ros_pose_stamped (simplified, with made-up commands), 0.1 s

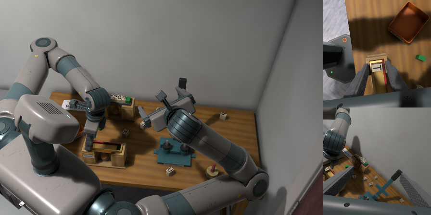R 461 -78 435, 55 67 -50, 84 -46 29, 128. L 353 176 116, -11 18 -98, 86 51 0, 46. Base. Camera -225 -532 1290, 57 37 -73, 59 -81 5
right_pose: {position: {x: 0.4609, y: -0.0775, z: 0.4347}, orientation: {x: -0.706, y: -0.501, z: -0.482, w: 0.135}}
right_gripper: {position: 0.1280}
left_pose: {position: {x: 0.3529, y: 0.1759, z: 0.1161}, orientation: {x: -0.491, y: -0.865, z: -0.051, w: 0.091}}
left_gripper: {position: 0.0461}
base: {forward: 0.0000, left: 0.0000, turn_left: 0.000}

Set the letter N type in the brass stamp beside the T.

right_pose: {position: {x: 0.4608, y: -0.0774, z: 0.4347}, orientation: {x: -0.705, y: -0.501, z: -0.483, w: 0.135}}
left_pose: {position: {x: 0.3565, y: 0.1708, z: 0.1284}, orientation: {x: -0.491, y: -0.865, z: -0.051, w: 0.090}}
